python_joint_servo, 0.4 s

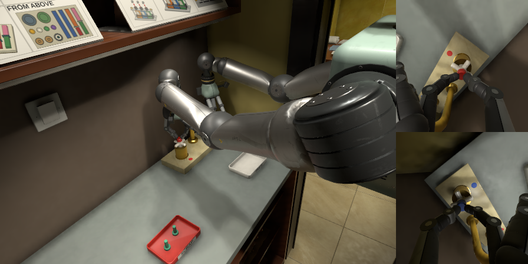R joints 57 -3 13 47 -46 -109 -116, 717 -214 136, 0 -2 -100, -91 41 -1, 5, tips 0 -11 145, 23 102 130, 0 12 146, -23 100 132. L joints 59 -16 1 41 -38 -104 -93, 695 16 136, -1 0 -100, 81 58 -1, 6, tips 0 11 145, 23 -103 129, 0 -13 146, -23 -99 132. Torso joints 810. Base. Camera 13 564 664, 62 -60 -51, -73 -68 -9
right.servo_j([0.997, -0.047, 0.221, 0.823, -0.802, -1.895, -2.024])
right.gripper.move(0.005)
right.move_thumb(0.000, -0.011, 0.145)
right.move_index(0.023, 0.102, 0.130)
right.move_middle(0.000, 0.012, 0.146)
right.move_ring(-0.023, 0.100, 0.132)
left.servo_j([1.023, -0.283, 0.015, 0.724, -0.668, -1.820, -1.628])
left.gripper.move(0.006)
left.move_thumb(0.000, 0.011, 0.145)
left.move_index(0.023, -0.103, 0.129)
left.move_middle(0.000, -0.013, 0.146)
left.move_ring(-0.023, -0.099, 0.132)
torso.move(0.810)
base.move(0.000, 0.000, 0.000)

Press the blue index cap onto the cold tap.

right.servo_j([0.997, -0.029, 0.186, 0.771, -0.787, -1.843, -2.024])
right.gripper.move(0.002)
right.move_thumb(0.000, -0.008, 0.145)
right.move_index(0.023, 0.103, 0.130)
right.move_middle(0.000, 0.013, 0.146)
right.move_ring(-0.023, 0.102, 0.129)
left.servo_j([1.030, -0.270, -0.016, 0.666, -0.649, -1.765, -1.635])
left.gripper.move(0.000)
left.move_thumb(0.000, 0.005, 0.143)
left.move_index(0.023, -0.101, 0.131)
left.move_middle(0.000, -0.006, 0.143)
left.move_ring(-0.023, -0.102, 0.130)
torso.move(0.808)
base.move(0.000, 0.000, 0.001)
